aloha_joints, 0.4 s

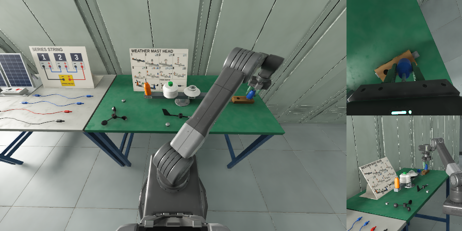R joints 44 61 36 2 78 -19, 541 -545 68, 9 -4 -99, -43 -90 -1, 39. Torso joints 350. Base. Head 0 50. Camera -91 -3 588, 64 0 -77, 0 -100 0
[0.769, 1.056, 0.630, 0.038, 1.360, -0.326, 0.35, 0.350, 0.000, 0.000, 0.000, 0.000, 0.871]

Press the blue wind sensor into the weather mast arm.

[0.726, 0.939, 0.734, 0.034, 1.371, -0.282, 0.01, 0.350, 0.000, 0.000, 0.000, 0.000, 0.871]
